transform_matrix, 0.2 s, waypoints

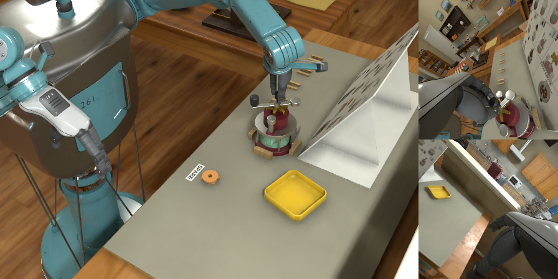R 433 -305 316, 0 0 -100, 100 0 0, 96, tips 15 -12 123, 21 106 124, 4 106 125. L 568 195 177, 0 0 -100, 57 -82 0, 16, tips 19 -32 124, 24 -65 126, 6 -59 124. Base. Camera 993 -702 944, -42 60 -68, 83 55 -3
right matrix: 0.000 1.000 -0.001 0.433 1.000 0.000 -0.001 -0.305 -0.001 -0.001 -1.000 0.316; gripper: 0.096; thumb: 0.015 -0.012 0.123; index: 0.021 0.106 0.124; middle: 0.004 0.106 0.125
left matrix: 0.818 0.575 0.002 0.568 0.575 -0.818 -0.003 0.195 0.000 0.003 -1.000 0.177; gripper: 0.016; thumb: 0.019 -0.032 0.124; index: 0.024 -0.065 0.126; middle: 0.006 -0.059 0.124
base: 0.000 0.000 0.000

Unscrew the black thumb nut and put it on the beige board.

right matrix: 0.000 1.000 0.000 0.433 1.000 0.000 -0.001 -0.306 -0.001 0.000 -1.000 0.316
left matrix: 0.933 0.359 0.002 0.555 0.359 -0.933 -0.004 0.218 0.001 0.004 -1.000 0.192; gripper: 0.000; thumb: 0.019 -0.042 0.121; index: 0.022 -0.054 0.122; middle: 0.005 -0.059 0.124
